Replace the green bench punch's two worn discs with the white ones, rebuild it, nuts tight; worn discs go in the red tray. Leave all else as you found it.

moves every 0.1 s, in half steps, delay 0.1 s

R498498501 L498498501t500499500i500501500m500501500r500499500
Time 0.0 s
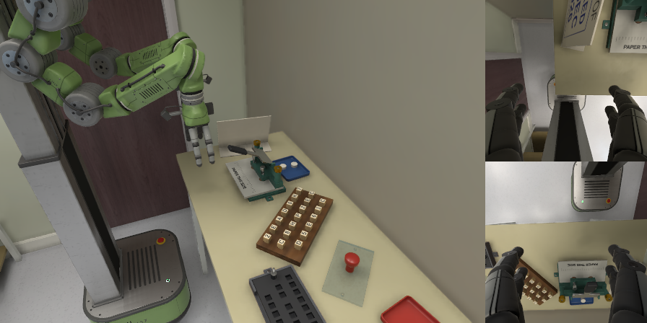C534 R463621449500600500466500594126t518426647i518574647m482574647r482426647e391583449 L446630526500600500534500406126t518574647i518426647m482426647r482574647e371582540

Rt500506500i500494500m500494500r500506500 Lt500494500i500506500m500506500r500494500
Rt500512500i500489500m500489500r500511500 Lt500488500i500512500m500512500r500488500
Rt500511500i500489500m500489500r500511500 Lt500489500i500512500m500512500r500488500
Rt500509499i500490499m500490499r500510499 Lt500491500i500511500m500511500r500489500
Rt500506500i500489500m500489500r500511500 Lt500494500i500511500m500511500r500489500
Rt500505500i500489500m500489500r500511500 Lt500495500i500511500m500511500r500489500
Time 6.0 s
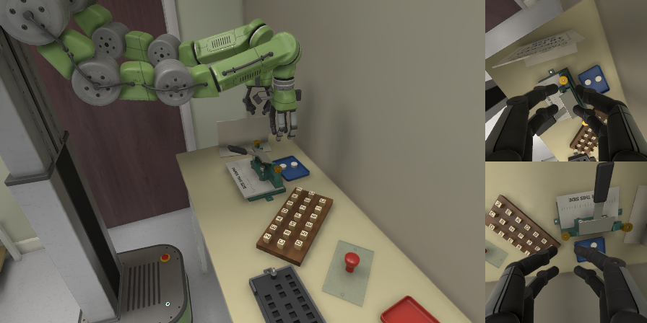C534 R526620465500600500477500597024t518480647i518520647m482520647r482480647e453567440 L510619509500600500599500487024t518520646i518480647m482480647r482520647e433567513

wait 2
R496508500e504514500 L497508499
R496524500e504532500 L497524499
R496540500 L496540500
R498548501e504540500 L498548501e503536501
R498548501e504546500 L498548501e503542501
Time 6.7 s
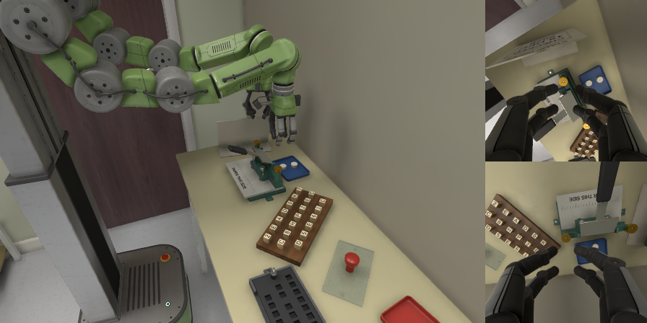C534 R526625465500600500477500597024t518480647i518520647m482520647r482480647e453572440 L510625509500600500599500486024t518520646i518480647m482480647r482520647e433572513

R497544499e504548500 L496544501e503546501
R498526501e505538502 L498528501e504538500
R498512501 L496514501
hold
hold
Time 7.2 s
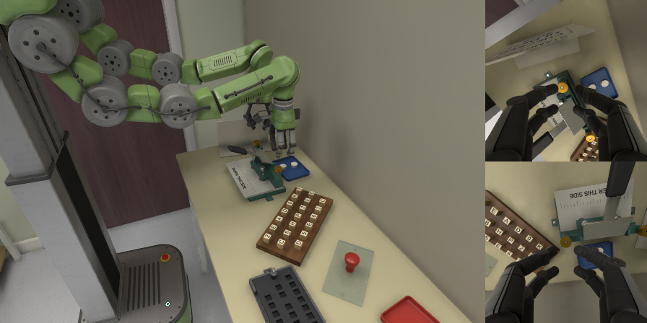C534 R526635465500600500476500597024t518480647i518520647m482520647r482480647e453583440 L510635509500600500599500487024t518520646i518480647m482480647r482520647e433582513

L496500500
hold
R496500500500504500500 L497500499500506500500
R489502498500536500500 L490504495500540500500
R479506495500574500500 L482508492500580500500
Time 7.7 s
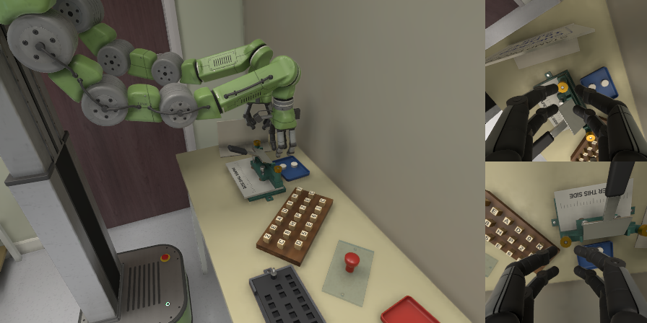C534 R526635465500600500480500598024t518480647i518520647m482520647r482480647e453583440 L510635509500600500598500482024t518520646i518480647m482480647r482520647e432582513

R479514495500594500500 L482514492500600500500
R486522497500598500500 L488520496499606498500
R496526500500598500500 L494524500499606498500
R498528501500598500500 L498528501500606500500
R498526501500600500500 L500526500500608500500
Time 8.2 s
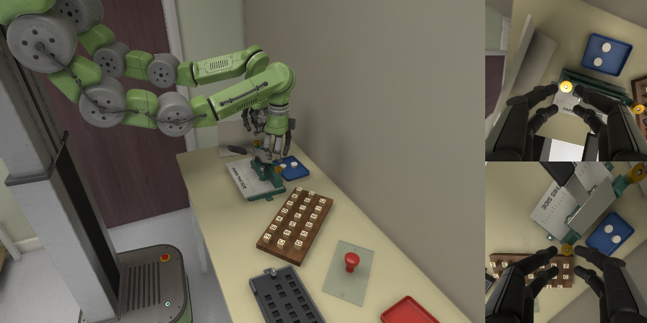C534 R523640464500600500561500579024t518480647i518520647m482520647r482480647e451590439 L507640508500600500545500411024t518520646i518480647m482480647r482520647e430582513

R497526499499600498500 L498526501500608500500
R497524499499598498500 L496524501499606498500
R496526500500596500500 L496524501499604498500
R496526501500572500500 L496526501500582500500
R498526501499544498500 L497528499500554500500
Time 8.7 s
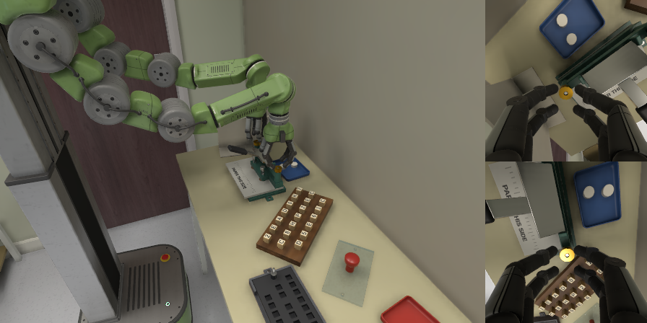C534 R523647464499600500600501502024t518480647i518520647m482520647r482480647e450593439 L507647508500600500452500412024t518520646i518480647m482480647r482520647e430581513

R497524499500520500500 L498524501499528498500
R497516499 L498518501
R498508501 L496510501
hold
R496498500
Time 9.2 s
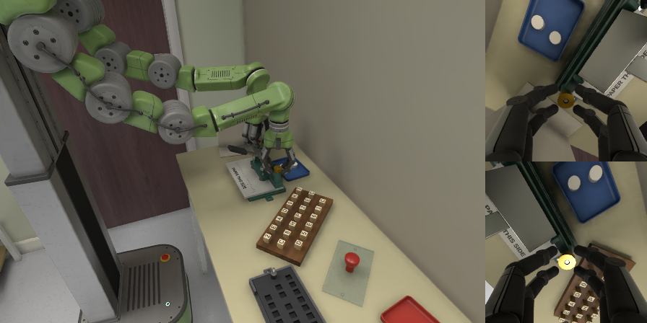C534 R523652464499600500599501489024t518480647i518520647m482520647r482480647e450594439 L507652508500600500437500422024t518520646i518480647m482480647r482520647e430583513

hold
Rt500503500i500497500m500497500r500503500 Lt500498500i500503500m500503500r500498500
Rt500505500i500495500m500495500r500505500 Lt500495500i500505500m500505500r500495500
R500498500t500505500i500495500m500495500r500505500 L498498501i500505500m500505500r500495500
Rt500505500i500494500m500494500r500506500 Lt500495500i500505500m500505500r500495500
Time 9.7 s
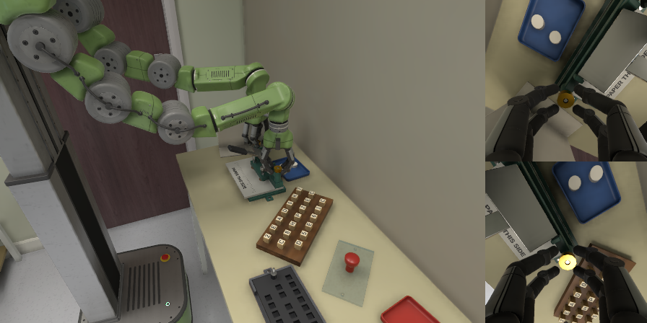C534 R523652464499600500599501489017t518483647i518517647m482517647r482483647e450594439 L507652508500600500437500422018t518517646i518483647m482483647r482517647e430583513

R497498499499498498500t500505500i500494500m500494500r500506500 L498498501500498500500t500495500i500505500m500505500r500495500
Rt500505500i500494500m500494500r500506500 Lt500495500i500505500m500505500r500495500
R498498501500498500500t500505500i500494500m500494500r500506500 L497498499500498500500t500495500i500505500m500505500r500495500
R498498501500496500500t500505500i500499500m500494500r500506500 L496498500500496500500t500495500i500506500m500506500r500495500
R497498499500494500500t500501499i500498499m500496499r500503499 L496498501500494500500t500495500i500506500m500506500r500495500
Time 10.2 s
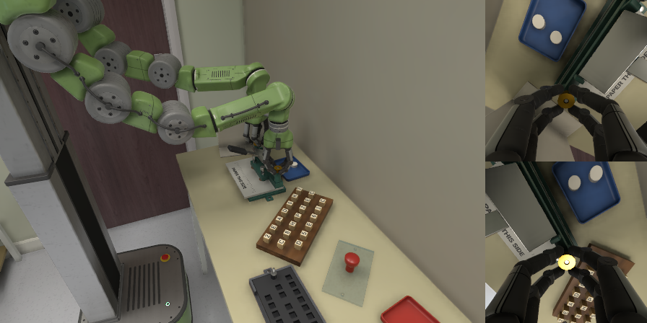C534 R523652464500600500600500491004t518490647i518510647m482509647r482491647e450594439 L507652508500600500438500421004t518510647i518490647m482489647r482510647e430583513

R496498500500494500500t500512494i500481491m500483491r500517491 L498498501500494500500i500503499m500504499
R496498500500488500500t500524486i500464477m500467478r500532478 L498500501500488500500t500489494i500517491m500517491r500483491
R498498501500452500500t500528482i500458470m500462471r500538471 L496500501500454500500t500478486i500532478m500532478r500468478
R496496500500414500500t500526481i500459467m500460468r500539468 L496498500502414499500t500478485i500533477m500532477r500467477
R496494500502394499500t499526481i500458466m500460467r500540467 L496496500502392499500t500478485i500534475m500534475r500465474
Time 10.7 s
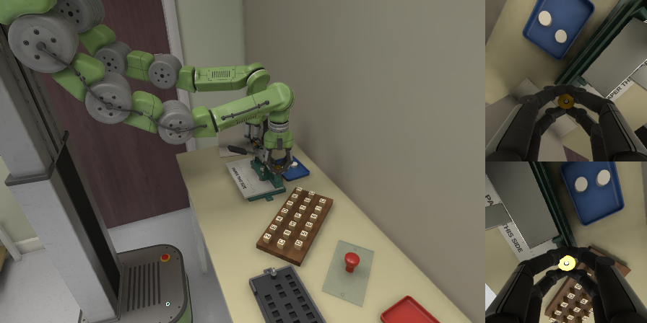C534 R523653464500600500600500508000t519497644i518507646m482505645r482495645e450594439 L507653508500600500453499412000t519503644i518497645m482496645r482505645e430583513

R496494500500388500500t499525482i500458466m500459466r500541467 L497494499500388500500t499475483i500537472m500535473r500463471
R496494500500388500500 L497494499499388498500t499472480i500540467m500539468r500459466
R496496500500388500500i500458465 L497494499499388498500
R496496500500388500500 L497494499500388500500
R496496500500386500500 L497494499500386500500
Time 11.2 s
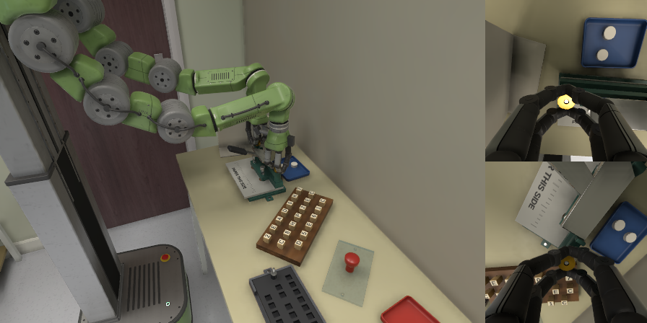C534 R523653464500600500547500588000t519499643i518507646m482505645r482496645e449593439 L507653508500600500549500413000t519503644i518496645m482498644r482504645e429587513

R496496500500386500500t499523484 L497494499500386500500
R496496500500388500500 L498494501500388500500
R494496500500388500500i500457464 L498496501500388500500i500541466
R494496500498388501500 L498496501500388500500
R494496500498388501500 L498496501500388500500
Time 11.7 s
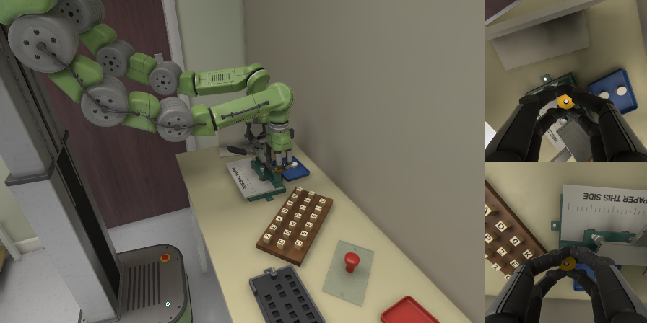C534 R524653464500600500439500579000t519501642i518507647m482505645r482495645e449591439 L507653508500600500600500509000t519502644i518496645m482498644r482504645e430589513

R494496500500388500500i500456463 L498496501500386500500t499474481
R494496500500388500500 L496496501500386500500i500542465
R495496498500388500500 L496496501500388500500
R495496498500388500500e507480502 L496496501500388500500e507502502
R495496498500388500500 L496496500500388500500
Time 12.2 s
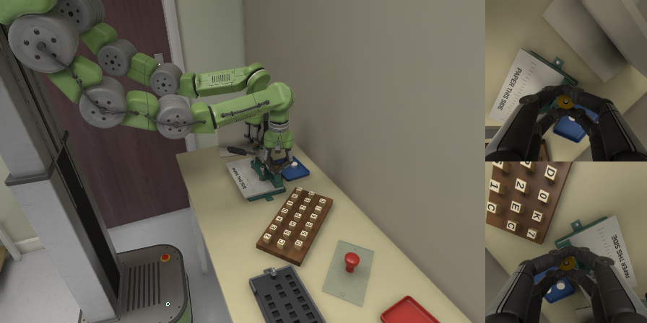C534 R524653464500600500401500489000t519501642i518508647m482504645r482495645e449588439 L507653508500600500544500590000t520501643i518495646m482498644r482504645e430591513

R495496498500388500500 L496496500502388499500
R495496498500388500500 L496496500500388500500
R495496498500388500500 L496496500500388500500i500543463
R495496498499388498500 L496496500500386500500
R495496498499388498500 L497496499500386500500t499476483
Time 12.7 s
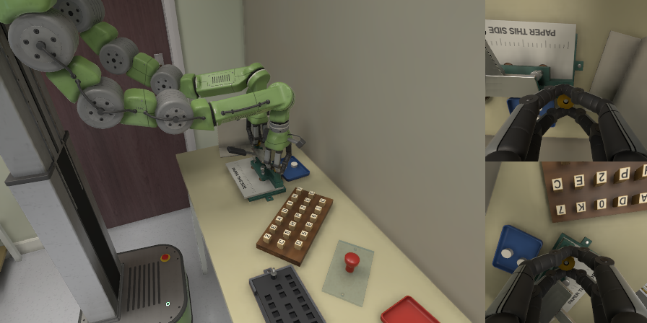C534 R523652464500600500459500409000t519500642i518508647m482504645r482495645e449585439 L507653508499600500445500584000t520499642i518495646m482498644r482504645e430592513

R495496498500386500500 L497496499499388498500
R496498500500386500500 L497496499501388497500
R497496499500388500500 L497498499500388500500
R497496497500388500500 L497498499500386500500
R497498497500394500500 L497496499500392500500
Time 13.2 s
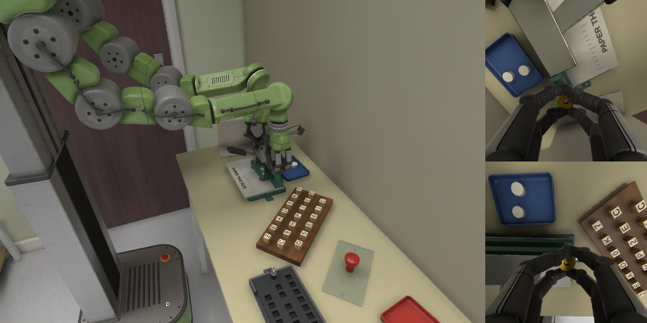C534 R523652464500600500557500418000t519501642i518508647m482504645r482495645e450582439 L507653508500600500400500495000t520499642i518493647m482498643r482504645e430593513

R497498499500430500500 L497496499500430500500
R497498499500472500500 L498498501500472500500t498477484
Lt498478485i500543464m500536471r500460467
Lt498483490i500537473m500530479r500466476
Rm500460467r500541467 Lt499482489i500538471m500531477r500465474
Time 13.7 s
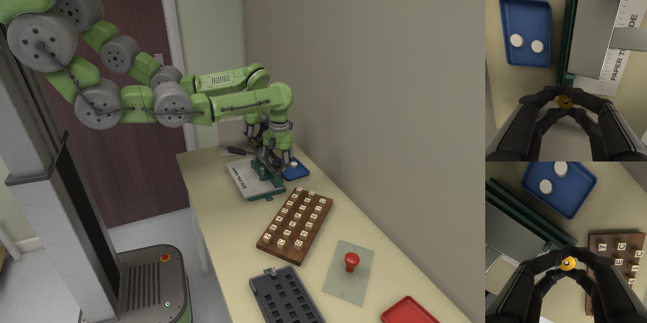C534 R523652464500600500586500448000t519501642i518508647m482504645r482495645e450581439 L507653508500600500411500455000t520499642i518493647m482498643r482505646e430593513

Rt499515490i500464474m500468477r500532477 Lt499489494i500530479m500523485r500473482
Rt499498500i500487491m500490494r500510494 L497498499500502500500t499504501i500510492m500503497r500493494
R497496499500502500500t499484504i500507499m500510501r500490501 L497498499500504500500t499516504i500492498m500486502r500510500
R496496500500506500500t499482505i500512501m500513502r500487502 L497496499500504500500t499518504i500490499m500484503r500513501
R496496500500508500500t500483505i500514502m500512502r500488502 L496494500500508500500t499517504i500486502m500482504r500516503
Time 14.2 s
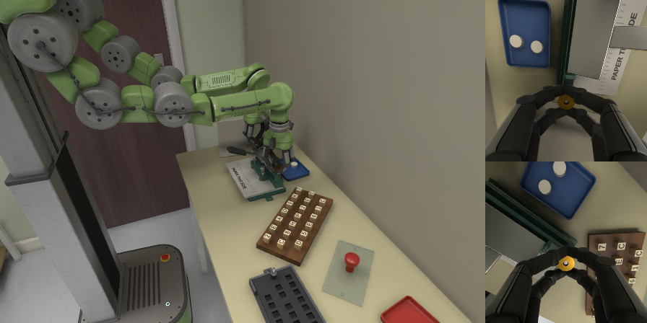C534 R524652464500600500585500447000t519493644i518508645m482508645r482492645e450581439 L507653508499600500410500456000t519508644i518492644m482494644r482507644e430593513

R496498500500514500500t500490502m500508501r500492501 L496498500500516500500t499507502i500492502m500490502r500511502
R496498500500546500500t500498500i500503500r500497500 L496500500500546500500t500501501i500497501m500497501r500503501
R498498501500584500500m500501500 L498500501500582500500t500499500m500501500
R498498501500602500500t500502500i500499500 L498500501500602500500i500501500r500498500
R498498501499606498500 L498498501499606498500
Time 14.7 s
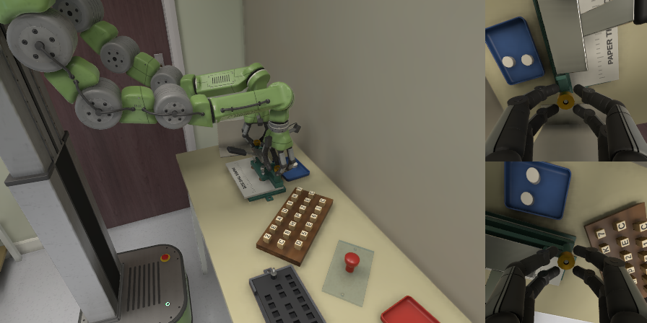C534 R523652464500600500554500416022t518481647i518519647m482518646r482482646e450582439 L507653507499600500400499499021t519518647i518481647m482481647r482519647e430593513

R497498499499606498500 L496496501499606498500
R496498500500606500500 L496498500500606500500
R497496499500606500500 L496498500500608500500
R498498501500606500500 L497498499500608500500
R498500501500606500500 L498498501502606499500
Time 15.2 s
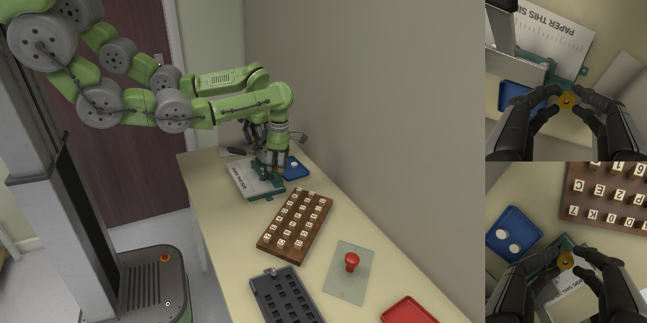C534 R523652464500600500461500408020t518482647i518518647m482518647r482482646e450586439 L507652507500600499444501583020t519518646i518482647m482482647r482518647e430592513

R498498501499606498500 L498500501502606499500
R496498500499606498500 L496498501500606500500
R496498500500606500500 L496498501500606500500
R497498499500606500500 L496498501500606500500
R498496501500606500500 L497498499500608500500
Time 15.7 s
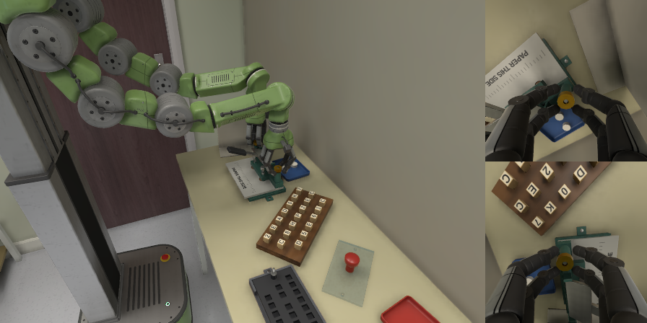C534 R523652464500600500400500491020t518482647i518518647m482518647r482482646e450589439 L507652508500600500546500589020t519518646i518482647m482483646r482518647e430591513

R496500501500604500500 L497498499500606500500
R498498501500606500500 L497498499500606500500
R498498501500606500500 L498498501500606500500
R498498501500606500500 L498498501500608500500
R496498500500606500500 L496498501499606498500
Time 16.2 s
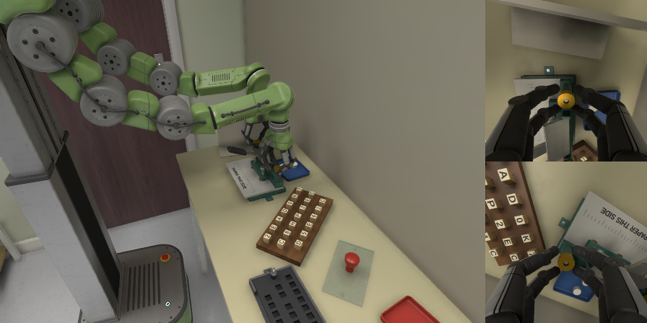C534 R523652464500600500437500577020t518482647i518518647m482518646r482482646e450591439 L507652507499600500599501511020t519518646i518482647m482482647r482518647e430589513

R497498499500606500500 L496498501499606498500
R497498499500606500500 L496498501500606500500
R498498501500606500500 L497498499500608500500
R498498501500606500500 L497498499499608498500
R497498499500606500500 L498500501500606500500
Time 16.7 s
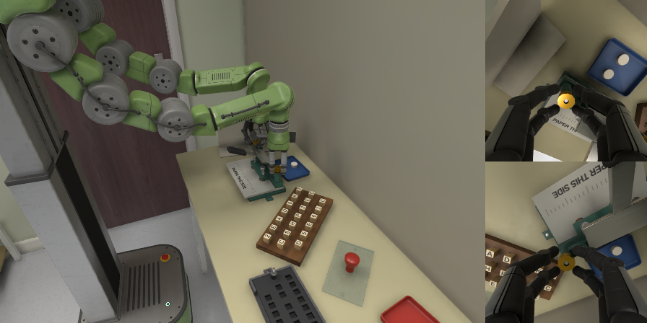C534 R523652464500600500519500598019t518482647i518517646m482518646r482482646e450592439 L507652508500600500571500430020t519518646i518482647m482482647r482518647e430587513

R496498500499606498500 L498498501502606499500
R498498501499606498500 L498496501499606498500
R496498501500606500500 L496498501500608500500
R498496501500606500500 L496498501500608500500
R497498499500606500500 L497498499500606500500
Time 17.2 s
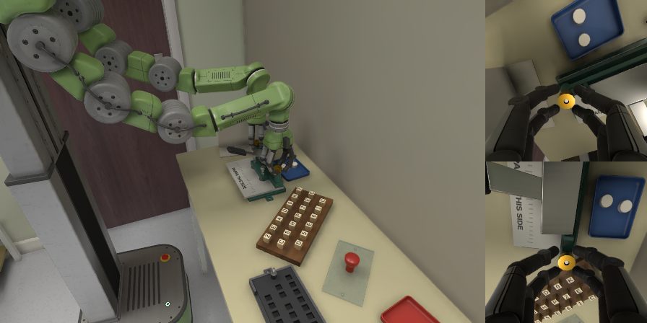C534 R523652464500600500592500539019t518482647i518518647m482518646r482482646e450594439 L507652508500600500481500402020t519518646i518482647m482482647r482518647e430585513

R497498499500602500500 L498498501500602500500
R496500500500568500500 L498498501500568500500
hold
hold
hold
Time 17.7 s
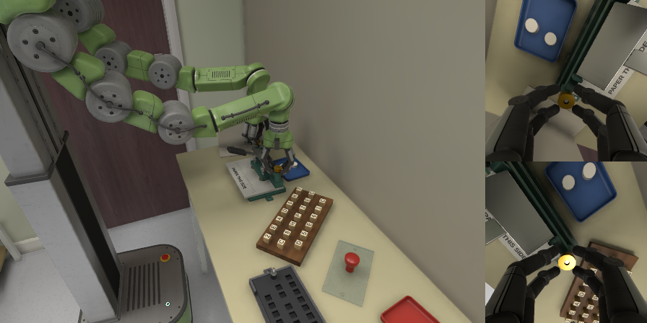C534 R523652464500600500598500481019t518482647i518518647m482518646r482482646e450594439 L507652508500600500430500429020t519518646i518482647m482482647r482518647e430583513

Rt500505500i500495500m500495500r500504500 Lt500495500i500505500m500505500r500495500
hold
Rt500505500i500495500m500495500r500504500 Lt500495500i500505500m500505500r500495500
R497498499500498500500t500505500i500495500m500495500r500504500 L497498499499498498500t500495500i500505500m500505500r500494500
R497498499500496500500t500505500i500495500m500495500r500504500 L496498500499496498500t500495500i500505500m500505500r500495500
R498496501500494500500t500505500i500499500m500495500r500504500 L496498501500494500500t500495500i500505500m500505500r500494500
